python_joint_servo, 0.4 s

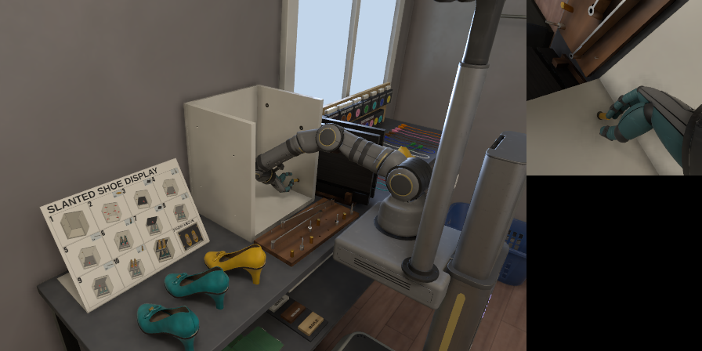R joints 3 71 25 60 108 -90 118, 538 -93 90, 3 -100 -2, -26 1 -97, 17, tips 12 22 105, 18 46 101, 6 57 105. Torso joints 573. Base. Camera -231 986 773, 58 -68 -45, -76 -65 2
arm.servo_j([0.055, 1.247, 0.433, 1.039, 1.889, -1.578, 2.057])
arm.gripper.move(0.017)
arm.move_thumb(0.012, 0.022, 0.105)
arm.move_index(0.018, 0.046, 0.101)
arm.move_middle(0.006, 0.057, 0.105)
torso.move(0.573)
base.move(0.000, 0.000, 0.000)

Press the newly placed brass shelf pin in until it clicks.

arm.servo_j([0.069, 1.244, 0.425, 1.049, 1.881, -1.566, 2.055])
arm.gripper.move(0.030)
arm.move_index(0.022, 0.072, 0.107)
